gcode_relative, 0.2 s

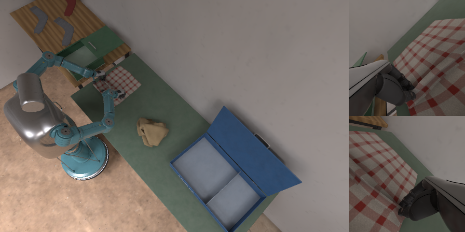R 579 -40 30, 0 0 -100, 100 1 0, 0, tips 14 36 125, 21 51 126, 5 52 126. L 575 208 29, 0 0 -100, -100 -2 0, 0, tips 15 -36 124, 22 -49 125, 7 -49 125. Base. Camera 177 -1002 1827, 31 26 -91, 72 -70 4

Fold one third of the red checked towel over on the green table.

T1 G91 G1 X0.1 Y0.2 Z-0.3
T2 G91 G1 X0.3 Y0.3 Z-0.4 A0.0 B0.0 C0.0 S0.2
